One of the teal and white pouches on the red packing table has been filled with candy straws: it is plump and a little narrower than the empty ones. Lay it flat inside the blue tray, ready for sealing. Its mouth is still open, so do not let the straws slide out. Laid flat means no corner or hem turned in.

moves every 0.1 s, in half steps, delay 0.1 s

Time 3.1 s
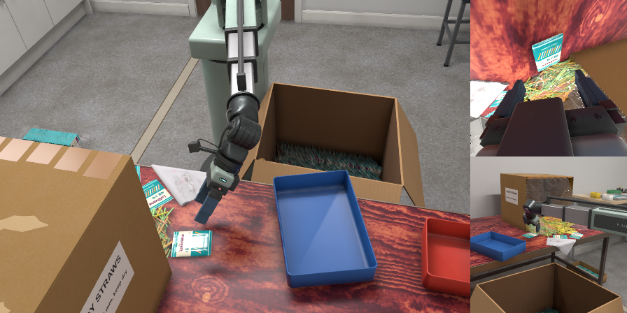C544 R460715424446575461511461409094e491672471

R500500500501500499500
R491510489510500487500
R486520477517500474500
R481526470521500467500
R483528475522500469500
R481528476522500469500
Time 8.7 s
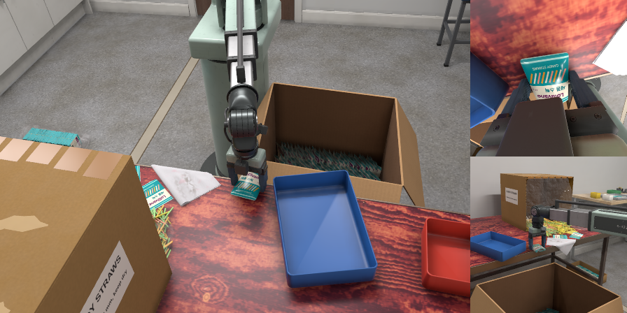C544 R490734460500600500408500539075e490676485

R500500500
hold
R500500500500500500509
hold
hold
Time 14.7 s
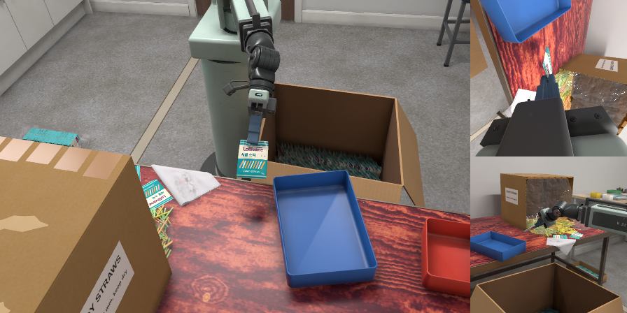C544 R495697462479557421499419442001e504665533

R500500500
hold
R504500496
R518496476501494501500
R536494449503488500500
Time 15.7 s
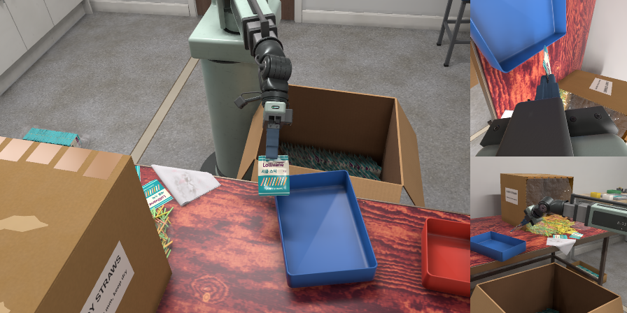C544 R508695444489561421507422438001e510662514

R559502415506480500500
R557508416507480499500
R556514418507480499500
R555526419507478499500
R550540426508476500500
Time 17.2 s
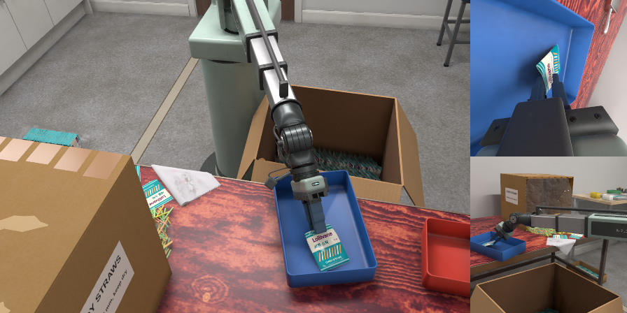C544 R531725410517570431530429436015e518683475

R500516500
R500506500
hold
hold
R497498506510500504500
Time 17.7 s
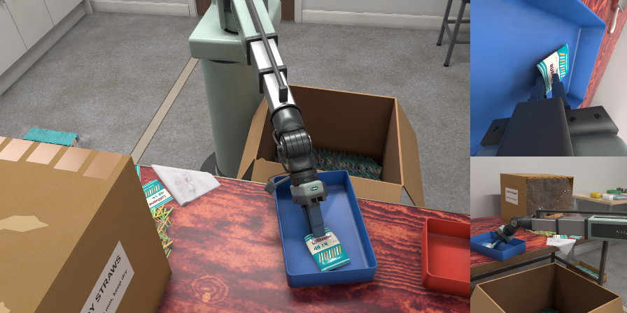C544 R531729411517570430530429436015e518686475

R496498510520500508508
R493494516523500511500
R492486520521500510540
R492466520513500507538
R490450518501500501540
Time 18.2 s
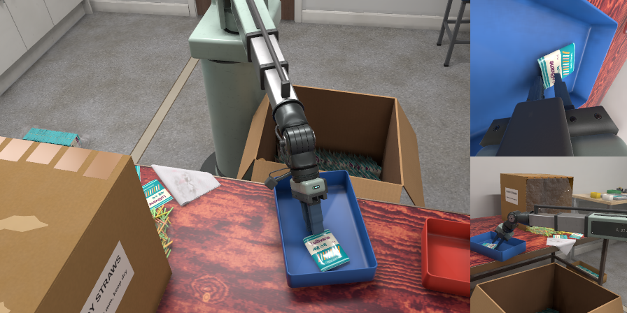C544 R530727414512580442534442426027e519680472

R490430518490500496540
R490416521483500492540
R492408523479500490540
R490412524479500490500
R489424523487500493500
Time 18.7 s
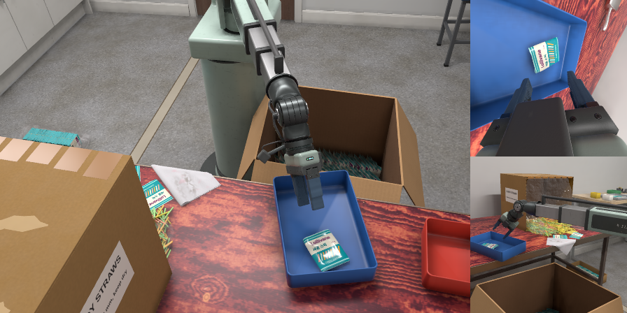C544 R527708420515575435532434432072e515666482

R489444520
R493468513
hold
hold
hold
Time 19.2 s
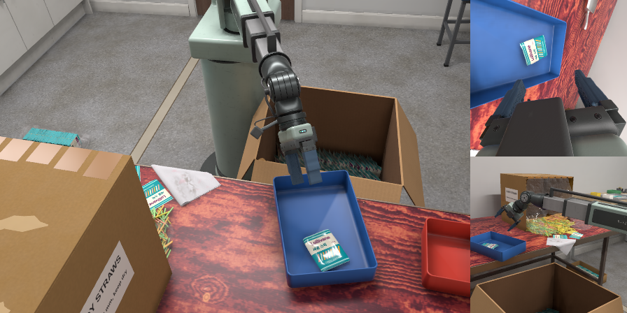C544 R525695424517570431530430435094e512657488

hold
hold
hold
hold
hold
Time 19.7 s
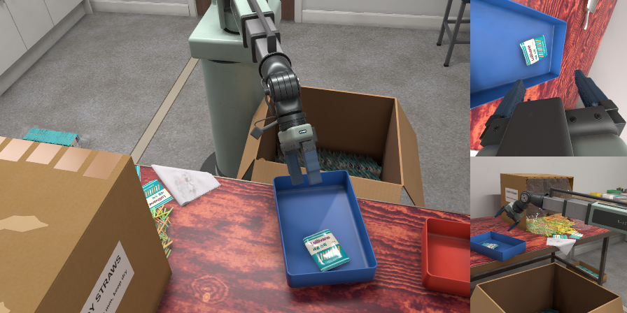C544 R525696424517570431530430436094e512657488

hold
hold
hold
hold
hold
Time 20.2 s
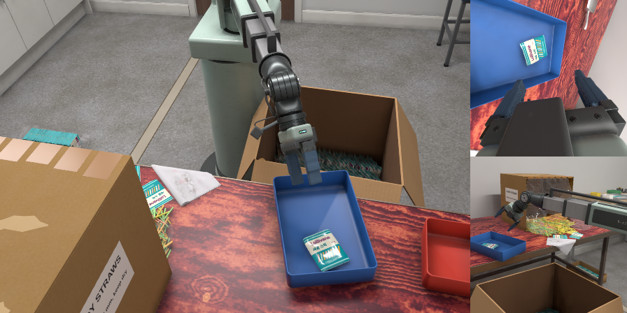C544 R525696424517570431530430436094e512657488

done
